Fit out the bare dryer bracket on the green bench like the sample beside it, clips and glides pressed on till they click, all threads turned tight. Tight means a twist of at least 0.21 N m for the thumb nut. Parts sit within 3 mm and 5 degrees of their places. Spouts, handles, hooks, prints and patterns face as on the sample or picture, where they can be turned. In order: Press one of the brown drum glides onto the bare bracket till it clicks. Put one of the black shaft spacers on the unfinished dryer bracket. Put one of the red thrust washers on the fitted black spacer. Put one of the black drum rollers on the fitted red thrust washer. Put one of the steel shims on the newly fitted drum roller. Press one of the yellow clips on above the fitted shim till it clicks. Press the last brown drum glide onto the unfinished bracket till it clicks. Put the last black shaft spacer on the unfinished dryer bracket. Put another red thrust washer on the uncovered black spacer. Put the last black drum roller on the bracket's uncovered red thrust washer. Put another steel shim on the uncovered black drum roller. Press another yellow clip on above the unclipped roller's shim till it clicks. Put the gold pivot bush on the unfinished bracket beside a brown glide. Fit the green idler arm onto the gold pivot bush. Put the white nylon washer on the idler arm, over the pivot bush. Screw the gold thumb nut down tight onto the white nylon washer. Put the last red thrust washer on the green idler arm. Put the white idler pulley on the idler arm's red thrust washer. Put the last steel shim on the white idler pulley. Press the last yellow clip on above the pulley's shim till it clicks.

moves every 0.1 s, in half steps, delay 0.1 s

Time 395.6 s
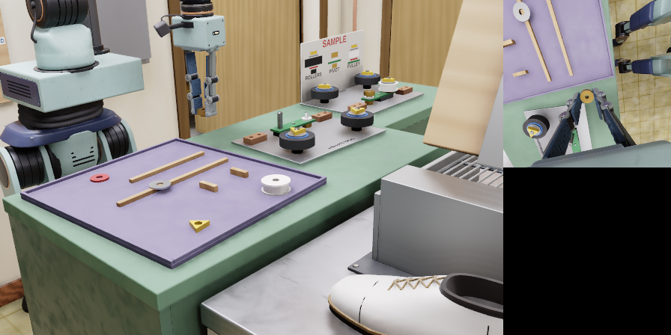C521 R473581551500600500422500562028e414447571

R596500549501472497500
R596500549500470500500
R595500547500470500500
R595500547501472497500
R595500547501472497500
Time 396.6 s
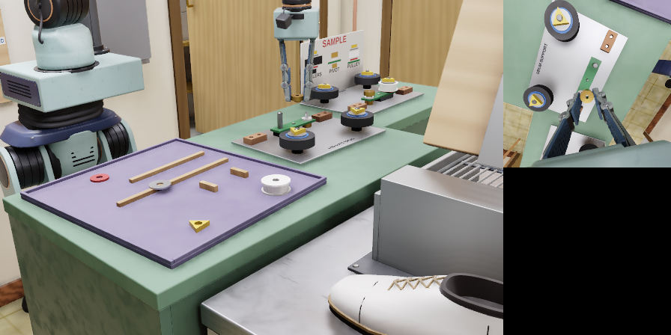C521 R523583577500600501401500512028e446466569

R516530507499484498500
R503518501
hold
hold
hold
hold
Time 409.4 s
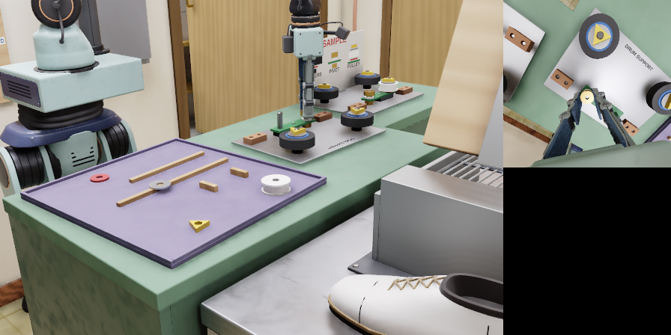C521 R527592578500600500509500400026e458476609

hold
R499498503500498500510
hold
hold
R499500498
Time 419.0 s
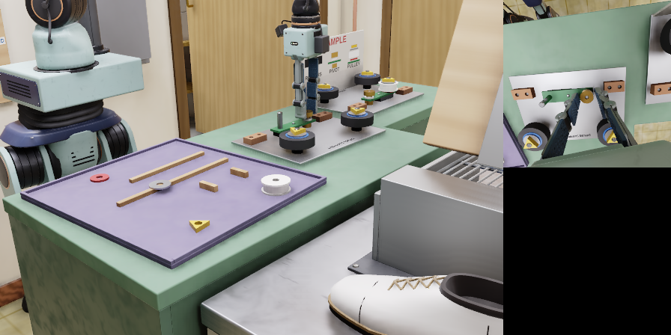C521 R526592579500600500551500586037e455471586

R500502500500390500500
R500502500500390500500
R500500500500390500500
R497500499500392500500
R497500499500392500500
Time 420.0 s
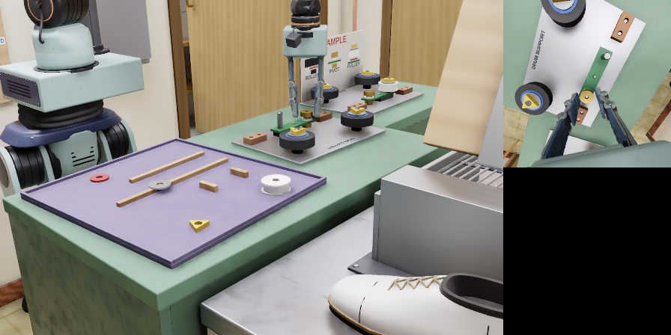C521 R526592579500600501400500504037e453474567

R500500500500390500500
R500500500500390500500
R500502500500390500500
R500502500500414500500
R500500500500458500500
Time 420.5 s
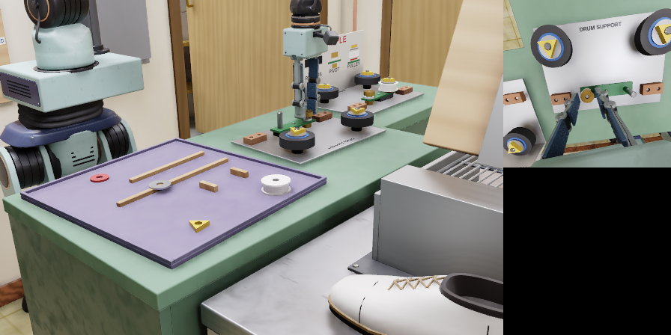C521 R526592579500600500446500416037e453479558

hold
hold
R500500500500502500463
hold
hold
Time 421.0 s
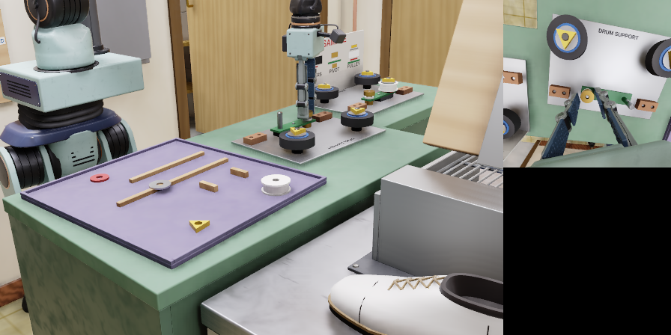C521 R526592579500600500462500407035e452479557

hold
hold
hold
hold
hold
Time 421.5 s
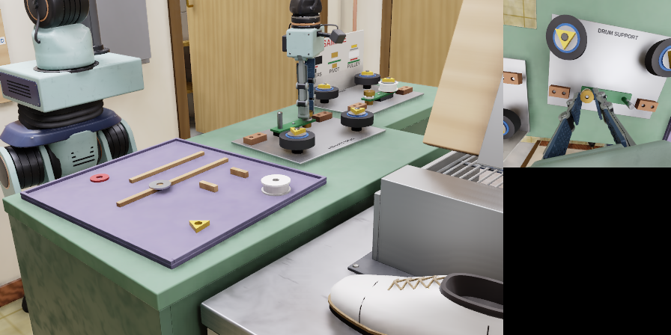C521 R526592578500600500462500408027e452479557

R500500500500546500500
R500500500500592500500
R500500500500608500500
R500500500500608500500
R500500500500610500500
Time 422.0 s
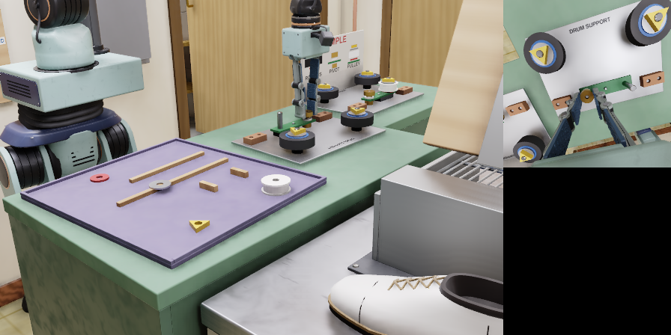C521 R526592579500600501420500440027e453477561

R500500500500612500500
R500500500500610500500
R500500500500610500500
R500500500500608500500
R498500501500610500500
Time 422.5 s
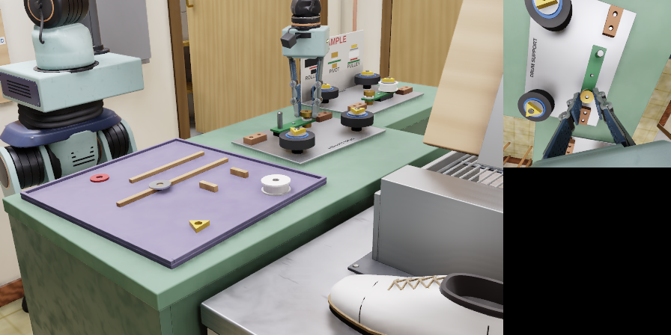C521 R527592578500600501408500539027e454473570

R498500501498610501500
R498500501498610501500
R498500501500610500500
R498498501500608500500
R498498501501608502500
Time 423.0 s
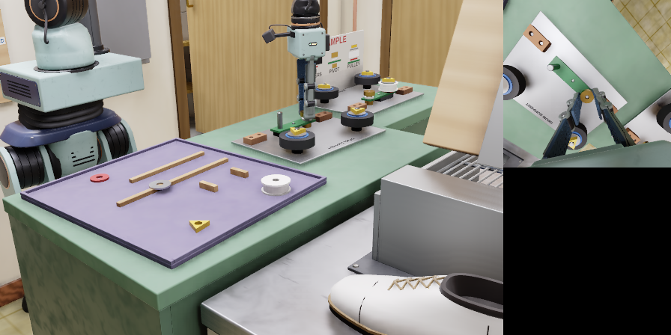C521 R527592578501600500487500599027e454471580

R501498502500608500500
R501498502500610500500
R501498502500612500500
R501498502500610500500
R500498500502608499500
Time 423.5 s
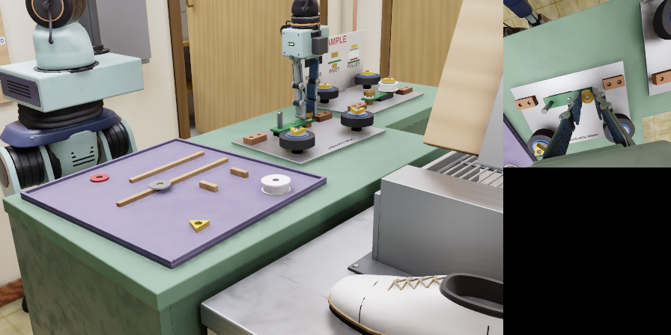C521 R526592578500600500579500562026e456471589

R500498500502608499500
R500498500500608500500
R501498502500608500500
R501498502500610500500
R499498503500610500500
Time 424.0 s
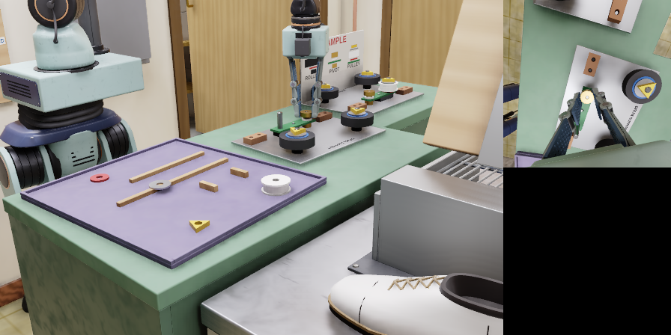C521 R526593578500600500593500464026e457472598

R499498503500610500500
R499498503500610500500
R499498503500600500500
R499498503500562500500
R499498503500522500500
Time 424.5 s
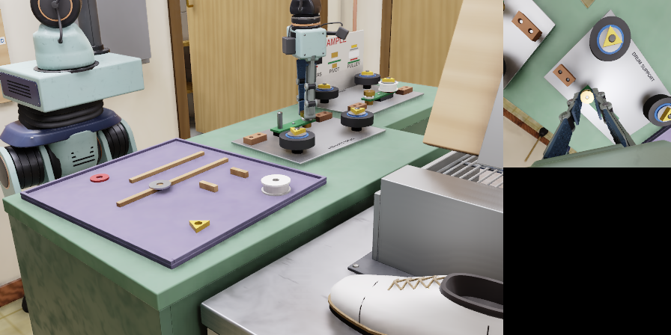C521 R526593578500600500519500402026e458475607

hold
hold
R499498503502498499510
hold
R498498501500498500500
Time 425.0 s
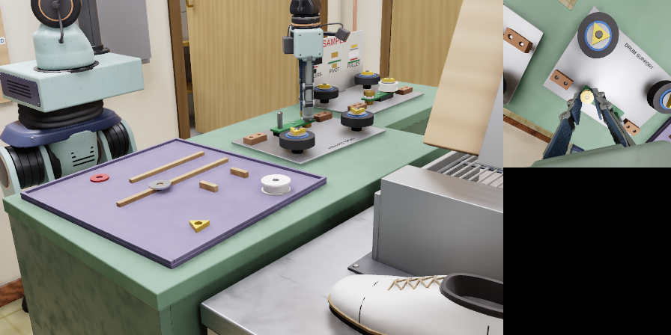C521 R527593578500600500509500400028e458475608

hold
R499500498500492500500
R500500500500454500500
R500500500500412500500e497494480
R501500497500394500500
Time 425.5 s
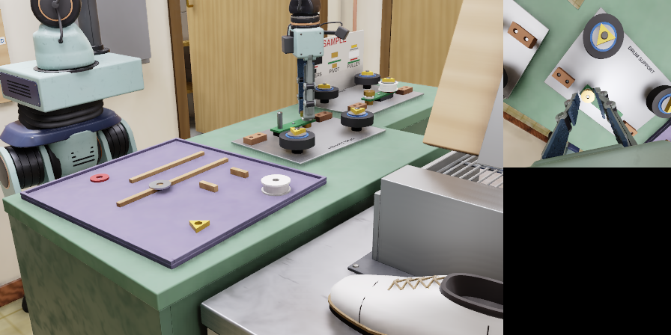C521 R526592579500600501523500403036e458475607

R499502498498392501500
R500500500500390500500
R500500500500390500500
R499500498500390500500
R500500500500390500500
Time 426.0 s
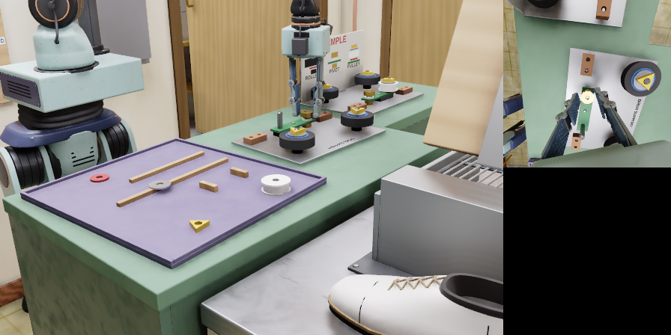C521 R526592578500600500595500470036e457472598

R500500500500392500500
R500500500500392500500
R500500500500390500500
R500500500500392500500
R500500500500390500500
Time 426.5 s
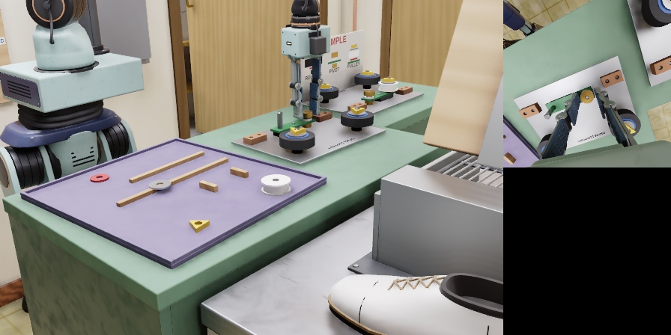C521 R526592579500600500575500566036e456471589

R500500500500392500500
R499502498500392500500
R499502498500390500500
R500500500500392500500
R500500500500390500500
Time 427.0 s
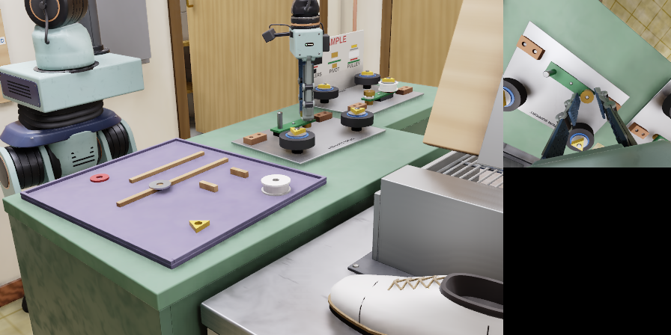C521 R526592578500600500482500598036e454471580

R500500500500390500500
R500500500500390500500
R500500500500392500500
R500502500500390500500
R500502500500390500500
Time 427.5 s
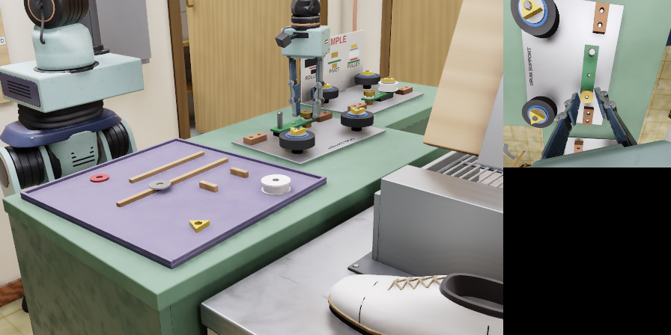C521 R526592578500600501406500534036e453473570

R500500500500390500500
R498500501500392500500
R500500500500392500500
R500500500500392500500
R500500500500398500500
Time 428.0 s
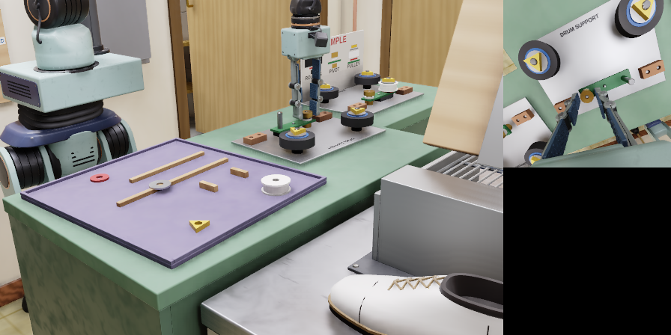C521 R526592579500600501423500436036e453477561

R500500500500436500500
R500502500500478500500
hold
R500500500500500500464
hold
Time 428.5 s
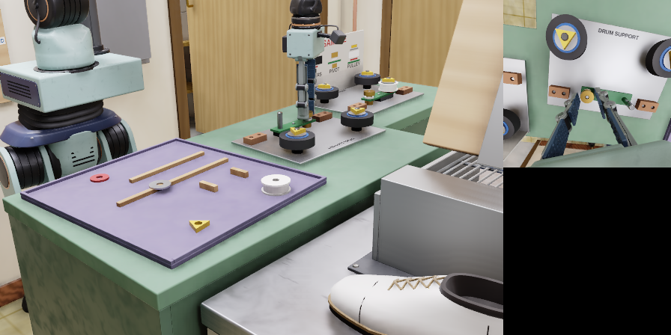C521 R526592578500600500462500407036e452480557

hold
hold
hold
hold
hold
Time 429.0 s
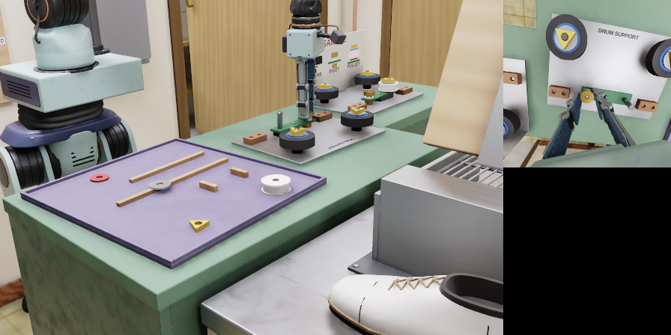C521 R526592578500600500462500407028e452480557

hold
R500500500500546500500
R500500500500592500500
R500500500500608500500
R500500500500608500500
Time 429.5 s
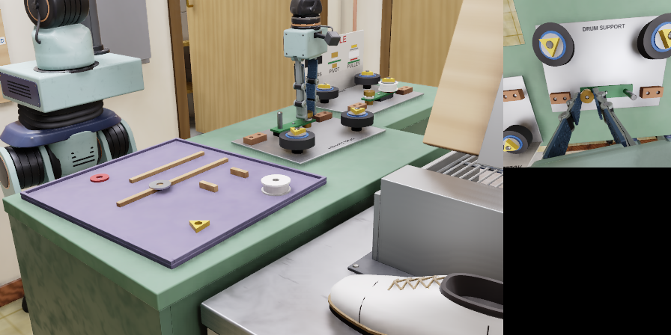C521 R526592578500600501433500425028e453478560

R500500500500610500500
R500500500500610500500
R500500500500610500500
R498500501500608500500
R498498501500608500500
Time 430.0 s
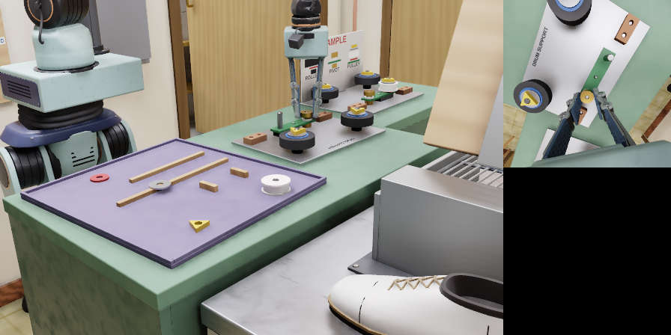C521 R527592578500600501402500519028e454474569

R498498501500610500500
R498498501500612500500
R498498501500608500500
R498498501500608500500
R498498501501610502500
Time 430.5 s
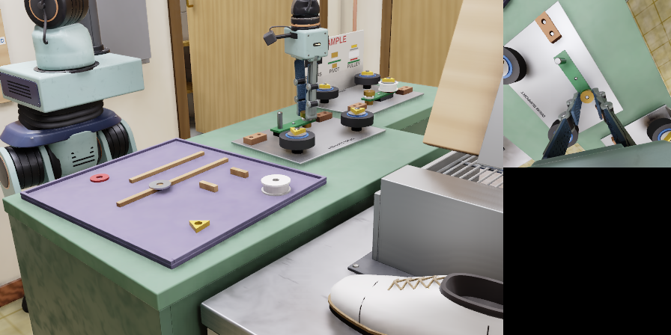C521 R527593578501600501466499594028e454471578

R498498501501608502500
R499498503501610502500
R499498503500610500500
R499498503500610500500
R499498503500608500500
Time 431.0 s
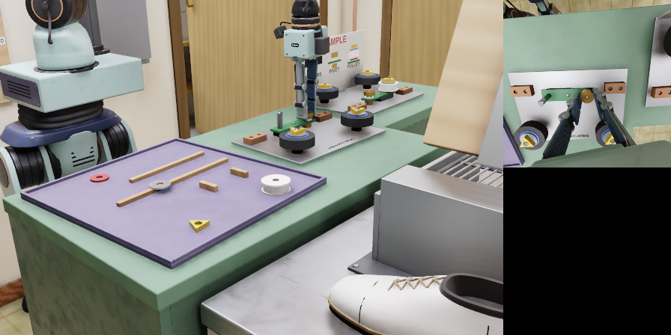C521 R526593578500600500564500577028e455471587

R499498503502608499500
R499498503502610499500
R499498503500610500500
R499498503500610500500
R499498503500610500500
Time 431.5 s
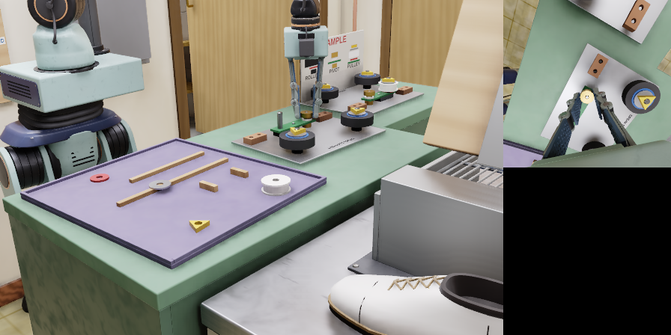C521 R526593578500600500599500485028e457472597

R499498503500610500500
R499498503502610499500
R499496503502608499500
R501496502500602500500
R501496502501564502500
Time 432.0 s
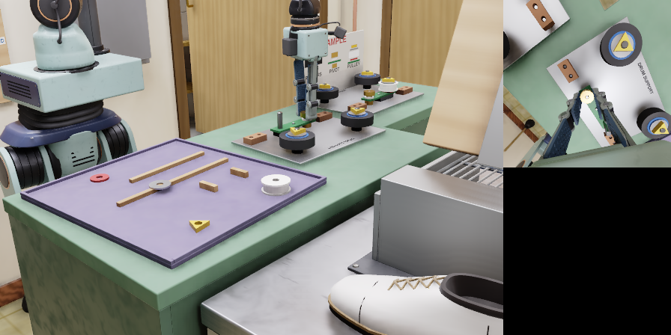C521 R526593578501600500537500407028e457474606

hold
hold
hold
R501496502502500499510
R501496502502500499509
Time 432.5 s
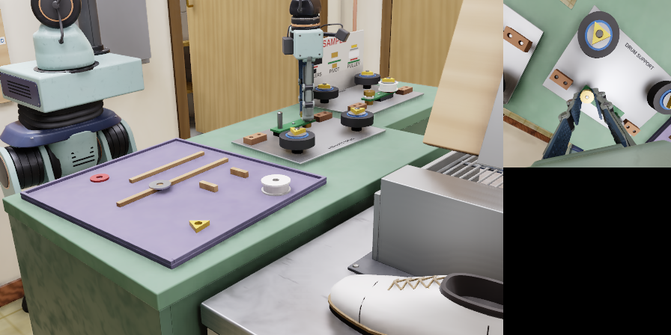C521 R526593578500600500509500400028e458476608

hold
hold
R499502498500474500500
R498502501498432501500
R500500500498400501500
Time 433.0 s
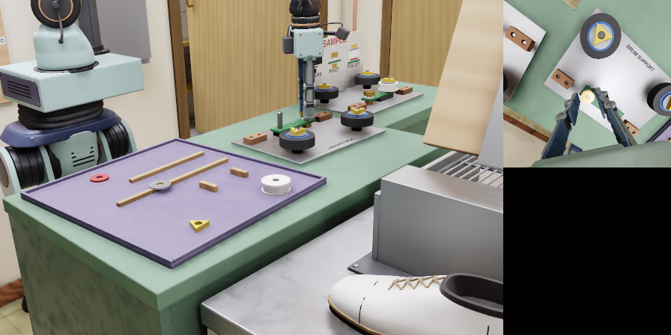C521 R527593579501600501517501401037e458475607

R500500500500390500500
R499500498500390500500
R499500498500392500500
R500500500500392500500
R500500500500390500500
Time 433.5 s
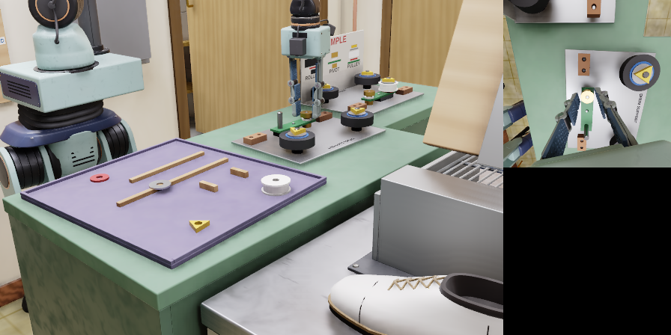C521 R526593579500600500591500459037e457472599

R500500500500390500500
R500500500500390500500
R500500500500390500500
R500500500500390500500
R500502500500390500500
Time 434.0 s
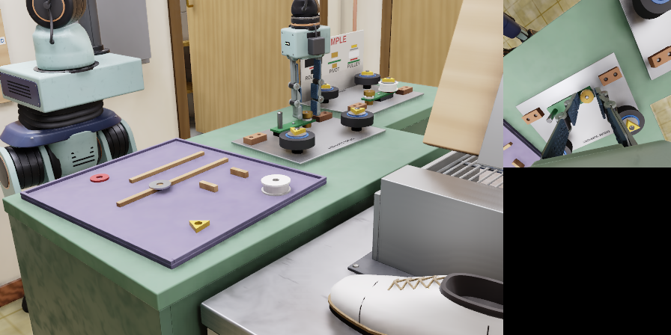C521 R526592579500600500581499558037e455471589

R500502500500390500500
R500500500500390500500
R499500498500390500500
R499500498498392501500e499504475
R500500500498392501500
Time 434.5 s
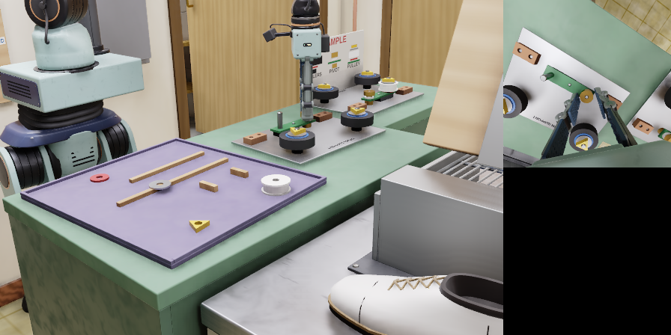C521 R526593579500600501491499600037e454471579

R501500502500390500500
R500500500500392500500
R497502499500390500500
R498502501500392500500
R500500500500390500500
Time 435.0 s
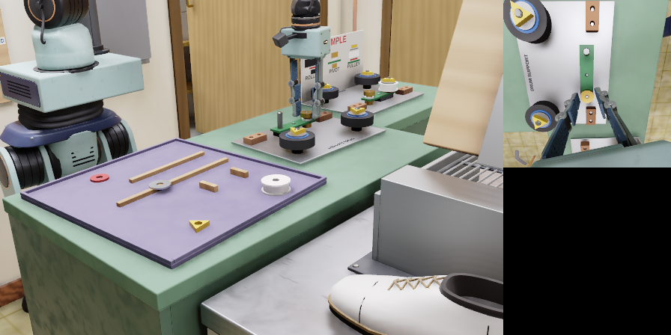C521 R526593579500600500410500544037e454473571

R502500499500390500500
R500500500500390500500
R500500500500392500500
R500500500500392500500
R500502500500392500500
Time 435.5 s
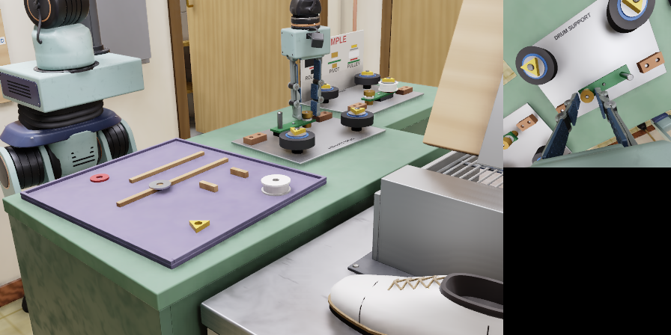C521 R526592579500600500417501444037e453477562

R500500500500414500500
R500500500500458500500
R500500500
hold
R500500500500500500463
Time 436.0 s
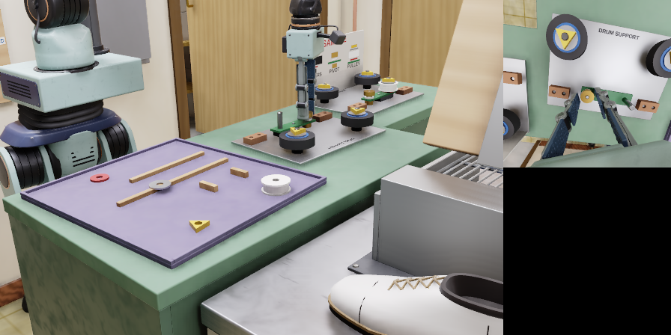C521 R526593579500600501462501407037e452480557

hold
hold
hold
hold
hold
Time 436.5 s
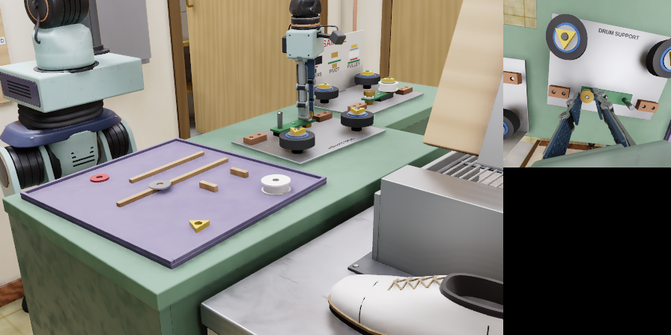C521 R526593578500600500462501407028e452480557

hold
hold
R500500500500548500500
R500500500500594500500
R500500500500610500500
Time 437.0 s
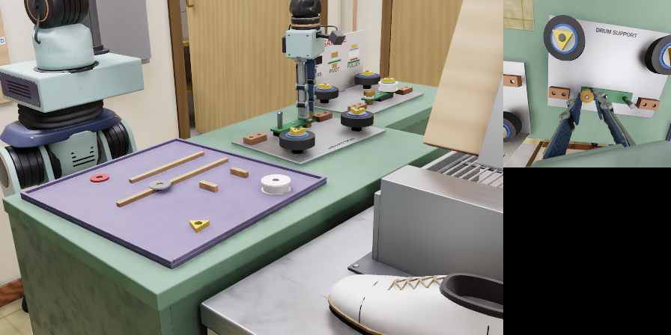C521 R526593578500600500451501413027e453479558

R500500500500496500500
hold
hold
hold
hold
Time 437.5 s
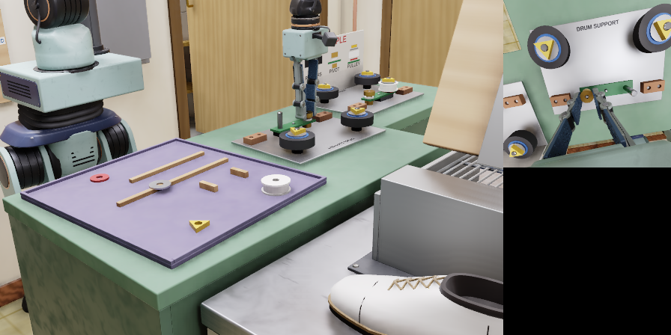C521 R526593579500600500434500425026e453478560

R502500499500508500500
R502500499500516500500
R502500499500514500500
hold
hold
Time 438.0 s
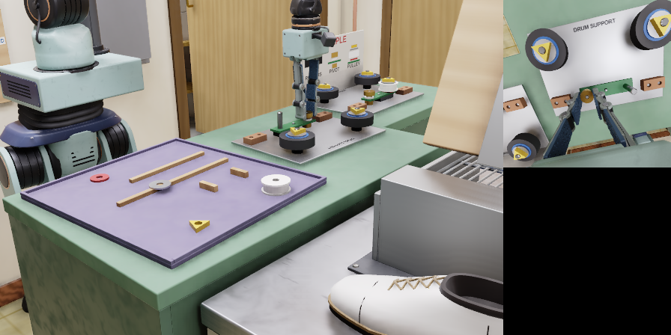C521 R526593579500600500431500428026e453478560

R500500500500506500510
hold
R500500500
hold
R497486499500504500500
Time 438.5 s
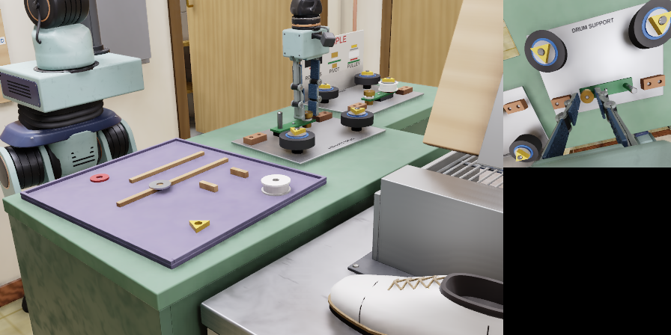C521 R527593578500600500429500430036e453478560

R496460498500510500500
R477444486500516500509
R447450464500522500500
R424466448500526500500
R413484443500528500500
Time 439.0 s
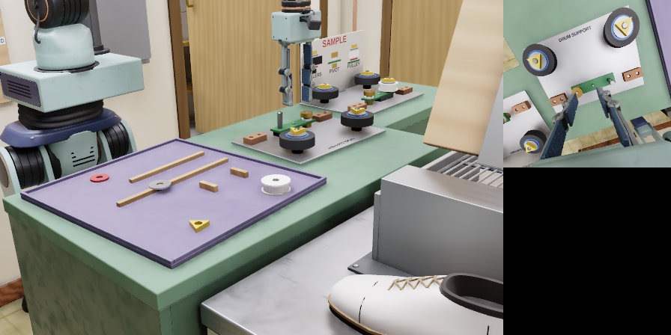C521 R519582573500600500420500440045e446470560

R413496443500526500500
R414500440501526502500
R411500440501526502500
R412500441501526502500
R411500440501526502500
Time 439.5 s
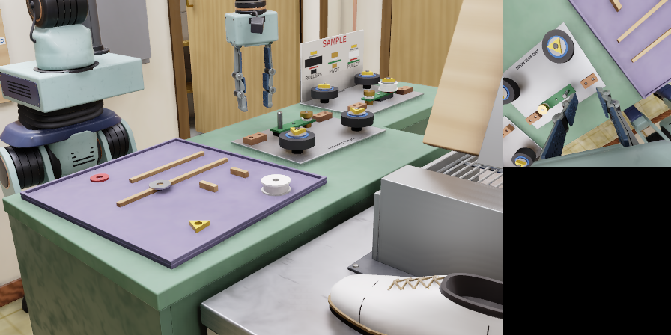C521 R495581557501600500407501462045e427457558

R413502439501526502500
R411502440499526503500
R412500441498526501500
R412500441500526500500
R412500441501526502500
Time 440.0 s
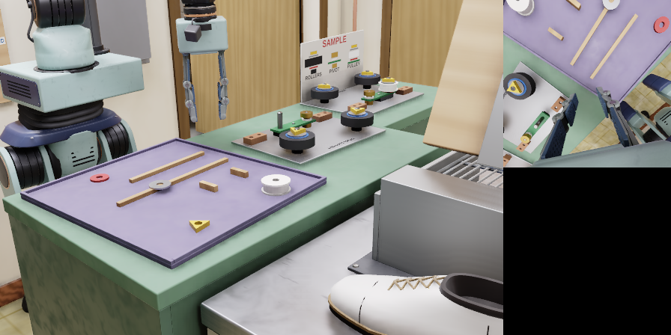C521 R471581541501600500401501487045e411450559

R411500440501528502500
R412500441498526501500
R412500441498526501500
R412500441501526502500
R414502440501526502500
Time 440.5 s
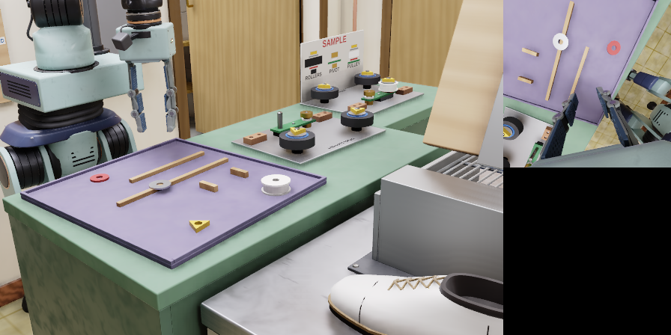C521 R446581524501600500401501512045e399447560

R411502440499526503500
R417512445498526501500
R427526451498528501500
R447540464501524502500
R473544479501518502500
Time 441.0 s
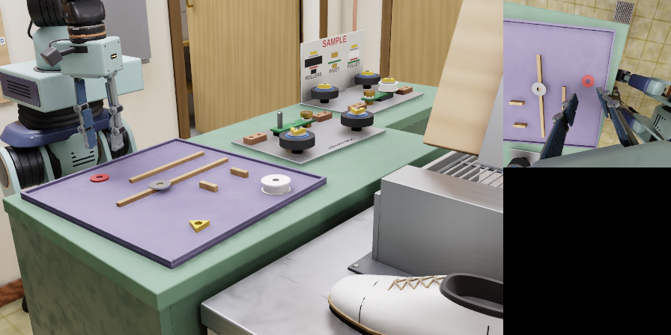C521 R425585509501600501407501537045e392448557

R490534492498512501500
R498516501
R501504502
hold
hold
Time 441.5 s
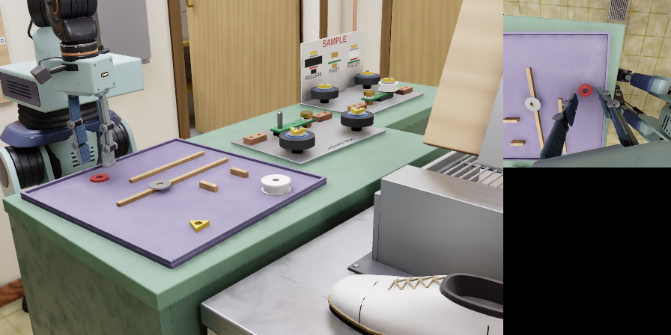C521 R422591508501600501410501543045e392451551

hold
R502502496500508500500
R504510495500516500500
R502528496500512500500
R502540499
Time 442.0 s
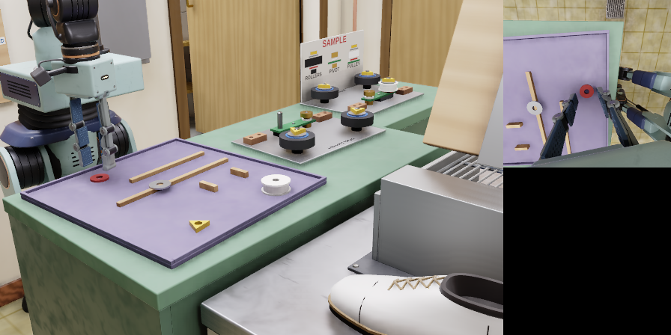C521 R423593507501600500413500550045e393451550

R500532500
R500514500
R500504500
hold
R500504500500500500500
hold
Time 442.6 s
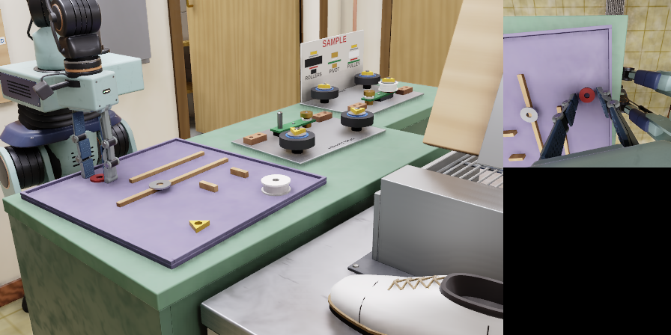C521 R423598507500600501413500550045e395454545

hold
R500504500500500500490
R500504500500500500490
R500504500500500500490
R500504500500500500488
hold
